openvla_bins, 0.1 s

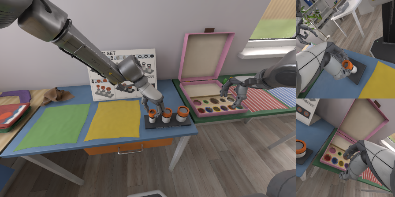R 361 5 490, 0 74 67, 3 -67 74, 60, tips 12 13 134, 26 89 135, 7 89 136, -11 44 71. L 20 67 531, 0 74 67, -89 -30 34, 29, tips 15 -28 133, 26 -72 135, 6 -74 135, -11 -47 60. Base. Head -8 42. Camera 1250, 0 -74 -67

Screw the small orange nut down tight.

128 128 128 128 128 128 148 128 128 128 128 128 128 128 128 128 128 128 128 128 128 128 128 128 128 35 127 136 132 129 125 130 128 124 129 128 128 128 128 128 128 128 128
